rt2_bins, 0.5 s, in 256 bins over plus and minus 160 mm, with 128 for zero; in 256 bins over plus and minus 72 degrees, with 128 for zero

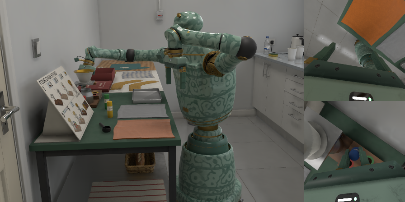R 660 -399 109, 40 18 -90, 41 -91 0, 27. L 418 332 214, 0 0 -100, 0 -100 0, 110. Base. Camera 1085 1500 492, -41 -87 -25, -90 43 -2

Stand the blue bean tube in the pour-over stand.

0 128 128 118 128 128 128 221 128 128 128 128 128 128 0 128 128 128
